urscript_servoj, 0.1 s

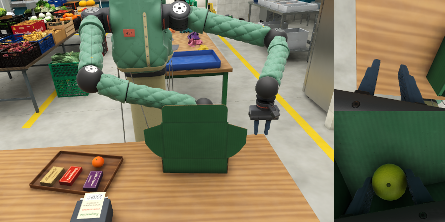R joints 75 -4 -106 82 -107 73 -83, 638 311 34, 4 0 -100, -11 -99 0, 52. L joints 49 71 -60 102 75 -83 22, 702 550 146, 0 0 -100, -10 -99 0, 32. Torso joints 802. Base. Camera 1619 162 778, -88 -1 -48, 2 100 -6
servoj([1.3024, -0.0674, -1.8505, 1.4344, -1.8666, 1.2823, -1.4456]) # right
rq_move(135) # right
servoj([0.8501, 1.2403, -1.0435, 1.7748, 1.3129, -1.4489, 0.3883]) # left
rq_move(181) # left
set_torso([0.802])
set_base([0.000, 0.000, 0.0000])

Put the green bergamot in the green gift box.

servoj([1.2933, -0.0708, -1.8573, 1.4229, -1.8752, 1.2727, -1.4482]) # right
rq_move(140) # right
servoj([0.8495, 1.2405, -1.0434, 1.7735, 1.3134, -1.4481, 0.3872]) # left
set_base([0.000, 0.000, 0.0001])
